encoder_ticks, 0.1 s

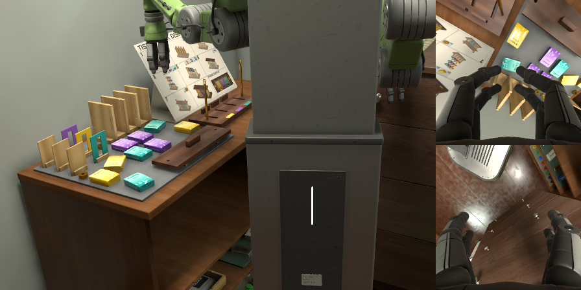R joints 0 -37 59 92 115 154 85, 369 -194 149, 0 0 -100, 87 50 0, 126, tips 18 -74 147, 18 74 147, -18 74 147, -18 -74 147. L joints 40 -9 83 37 124 142 90, 419 485 220, 0 0 -100, -99 -10 0, 24, tips 18 20 146, 18 -20 146, -18 -20 147, -18 20 147. Torso joints 765. Base. Camera -1172 3 672, 90 18 -41, 16 -98 -7
2045,1629,2721,3100,3358,3798,3019,126,18,-74,147,18,74,147,-18,74,147,-18,-74,147,2507,1941,2990,2466,3464,3668,3069,24,18,20,146,18,-20,146,-18,-20,147,-18,20,147,765,0,0,2048

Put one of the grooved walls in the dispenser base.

2045,1629,2721,3099,3358,3798,3018,126,18,-74,147,18,74,147,-18,74,147,-18,-74,147,2507,1940,2990,2466,3465,3668,3070,24,18,20,146,18,-20,147,-18,-20,147,-18,20,147,765,-4,4,2030
